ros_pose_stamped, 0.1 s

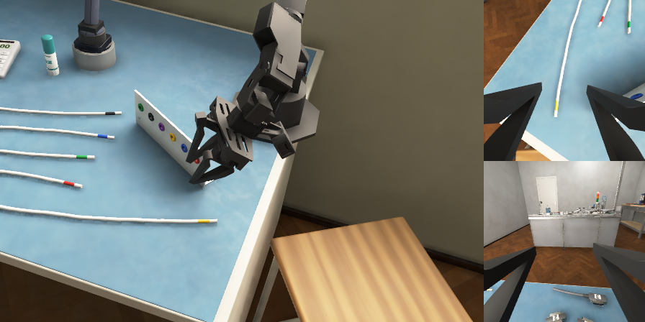R 346 -472 1017, 100 4 -7, 4 -100 3, 66. L 403 382 858, 27 -48 -83, -92 -39 -8, 52. Camera 943 528 1407, -73 -10 -68, -23 97 10
right_pose: {position: {x: 0.3458, y: -0.4716, z: 1.0174}, orientation: {x: -0.732, y: -0.026, z: -0.680, w: 0.004}}
right_gripper: {position: 0.0660}
left_pose: {position: {x: 0.4028, y: 0.3819, z: 0.8583}, orientation: {x: 0.792, y: -0.537, z: 0.259, w: 0.127}}
left_gripper: {position: 0.0520}

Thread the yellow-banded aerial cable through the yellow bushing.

right_pose: {position: {x: 0.3458, y: -0.4715, z: 1.0173}, orientation: {x: -0.732, y: -0.026, z: -0.680, w: 0.004}}
left_pose: {position: {x: 0.4200, y: 0.3581, z: 0.8326}, orientation: {x: 0.794, y: -0.557, z: 0.210, w: 0.124}}
